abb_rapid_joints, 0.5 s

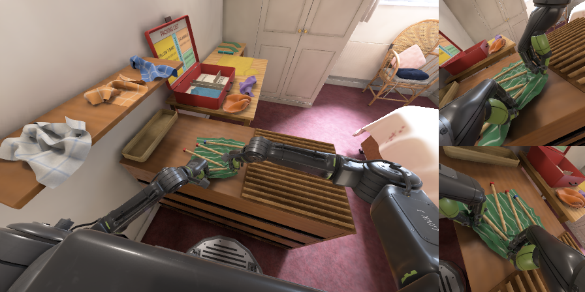R joints 69 22 -92 98 53 -61 54, 439 23 746, -23 0 -97, 83 51 -20, 0, tips 15 45 122, 21 56 125, 4 56 124, -13 53 122, -28 54 109. L joints -1 34 -28 126 11 -61 43, 400 138 730, 13 -23 -96, -98 8 -16, 0, tips 14 -38 125, 21 -51 126, 4 -49 126, -12 -47 122, -28 -49 109. Torso joints 351. Base. Head 12 50. Camera 97 16 1316, 63 13 -77, 21 -98 0
T_ROB_R: MoveAbsJ [69.0,22.4,-92.4,97.6,53.3,-60.9,53.6], vmax, fine, tool0;
T_ROB_R: g_MoveTo 0.0;
T_ROB_R: Set_thumb [14.8,45.0,122.2];
T_ROB_R: Set_index [20.6,56.0,124.8];
T_ROB_R: Set_middle [4.1,56.1,124.1];
T_ROB_R: Set_ring [-12.6,52.7,121.9];
T_ROB_R: Set_little [-27.9,53.9,109.2];
T_ROB_L: MoveAbsJ [-1.4,34.4,-28.0,126.1,10.5,-61.1,43.3], vmax, fine, tool0;
T_ROB_L: g_MoveTo 0.0;
T_ROB_L: Set_thumb [14.5,-37.9,125.1];
T_ROB_L: Set_index [20.9,-50.9,125.8];
T_ROB_L: Set_middle [4.1,-49.4,126.2];
T_ROB_L: Set_ring [-12.3,-46.8,121.9];
T_ROB_L: Set_little [-28.0,-49.3,109.3];
Set_torso [351.3];
Set_base [0.0,0.0,0.0];
Set_head [11.9,50.0];

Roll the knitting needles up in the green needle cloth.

T_ROB_R: MoveAbsJ [63.1,28.3,-90.8,108.5,38.9,-61.0,69.4], vmax, fine, tool0;
T_ROB_R: Set_thumb [17.0,55.1,118.2];
T_ROB_R: Set_index [20.1,47.5,121.7];
T_ROB_R: Set_middle [4.2,54.2,123.3];
T_ROB_R: Set_ring [-12.6,52.6,121.9];
T_ROB_R: Set_little [-27.8,53.9,109.2];
T_ROB_L: MoveAbsJ [-2.7,36.5,-27.1,125.9,13.6,-57.2,42.7], vmax, fine, tool0;
T_ROB_L: Set_thumb [15.3,-47.2,122.8];
T_ROB_L: Set_index [20.3,-44.6,123.8];
T_ROB_L: Set_middle [4.3,-46.2,124.7];
T_ROB_L: Set_ring [-12.3,-46.7,121.9];
T_ROB_L: Set_little [-27.9,-49.3,109.3];
Set_base [0.1,0.0,0.0];
Set_head [11.8,50.0];
